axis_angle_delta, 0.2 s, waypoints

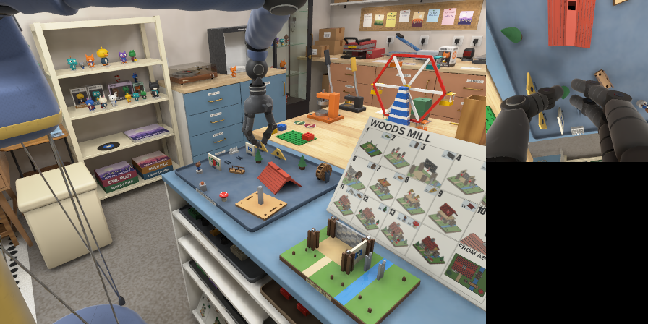R 766 -311 118, 0 -1 -100, -91 40 0, 10, tips 0 -17 176, 15 16 178, -15 16 178. Camera -47 -1036 544, 63 64 -43, 69 -72 -7

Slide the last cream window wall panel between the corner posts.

position: 2.6 5.1 0.0; rotation: 0.01 -0.10 0.99 6.6; gripper: 1.1; thumb: 0.0 0.0 0.0; index: 0.0 0.0 0.0; middle: 0.0 0.0 0.0
